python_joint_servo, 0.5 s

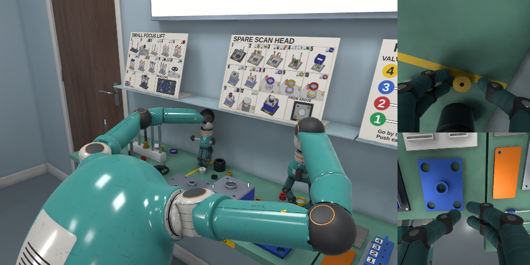R joints 121 119 -60 120 -62 106 -54, 367 -402 157, 1 0 -100, -1 -100 0, 7, tips 0 -13 146, 12 12 147, -12 12 147. L joints 129 54 -89 69 -77 87 56, 647 166 19, 0 1 -100, 97 25 1, 38, tips 0 28 145, 12 -27 146, -12 -27 147. Torso joints 277. Base. Camera -391 -651 651, 72 60 -34, 64 -77 0
right.servo_j([2.109, 2.082, -1.044, 2.090, -1.083, 1.844, -0.950])
right.gripper.move(0.007)
right.move_thumb(0.000, -0.013, 0.146)
right.move_index(0.012, 0.012, 0.147)
right.move_middle(-0.012, 0.012, 0.147)
left.servo_j([2.258, 0.940, -1.554, 1.199, -1.338, 1.515, 0.984])
left.gripper.move(0.038)
left.move_thumb(0.000, 0.028, 0.145)
left.move_index(0.012, -0.027, 0.146)
left.move_middle(-0.012, -0.027, 0.147)
torso.move(0.277)
base.move(0.000, 0.000, 0.000)

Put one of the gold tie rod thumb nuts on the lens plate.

right.move_index(0.012, 0.011, 0.147)
left.servo_j([2.256, 0.937, -1.554, 1.200, -1.340, 1.512, 0.986])
left.gripper.move(0.033)
left.move_thumb(0.000, 0.023, 0.145)
left.move_index(0.012, -0.022, 0.147)
left.move_middle(-0.012, -0.023, 0.147)
